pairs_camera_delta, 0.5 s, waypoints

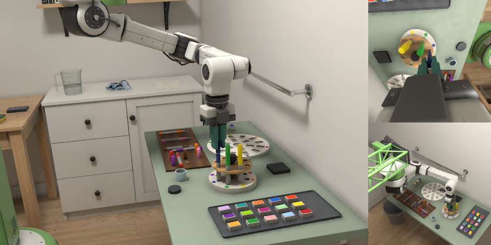R 103 64 1147, 4 95 31, -93 15 -32, 13. Base. Camera 1334, -5 -95 -32

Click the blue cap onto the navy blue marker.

position x=-1 y=+12 z=+4 rotation rx=-0.2 ry=+0.1 rz=-0.2 grip=-12 | base forward=+0 left=+0 turn_left=+0.0
